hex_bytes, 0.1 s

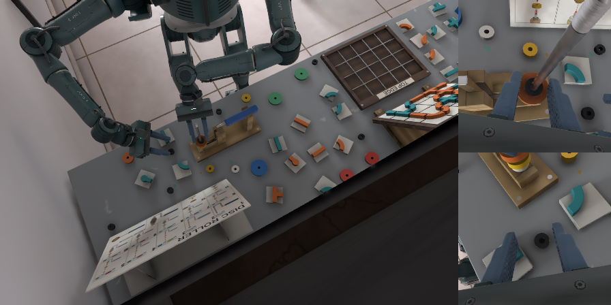R -237 929 360, 70 72 3, 4 0 -100, 42. L -117 892 374, 14 71 -69, -98 -1 -21, 31. Base. Camera 981, -2 94 34, 100 2 0

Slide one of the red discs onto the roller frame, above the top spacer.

8008008008008008009D57FD7D073C81D8007E2B73800800800
